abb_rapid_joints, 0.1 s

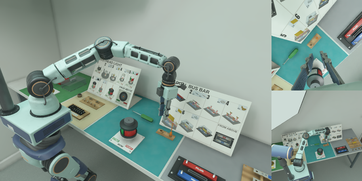R joints 28 64 -70 67 57 84 129, 344 -529 165, -2 0 -100, -60 -80 1, 30. Torso joints 400. Base. Camera -367 -749 712, 76 42 -49, 51 -86 4
MoveAbsJ [27.7,64.3,-69.7,66.9,57.4,83.5,129.3], vmax, fine, tool0;
g_MoveTo 29.9;
Set_torso [399.6];
Set_base [0.0,0.0,0.0];

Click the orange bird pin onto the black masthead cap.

MoveAbsJ [34.8,68.5,-66.8,52.8,58.8,85.4,133.1], vmax, fine, tool0;
Set_base [0.0,0.1,0.0];
